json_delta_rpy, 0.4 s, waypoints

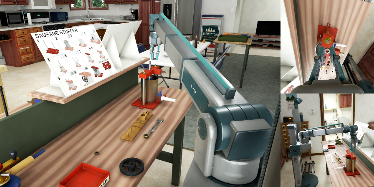R 589 -780 277, 0 0 -100, -98 -21 0, 16. Base. Camera 48 573 603, 40 -84 -37, -90 -43 0

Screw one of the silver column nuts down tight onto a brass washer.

{"arm": {"position": {"x": 0.1, "y": -14.3, "z": -25.8}, "rotation": {"roll": -0.1, "pitch": 0.0, "yaw": 1.8}, "grip": 0.09}}
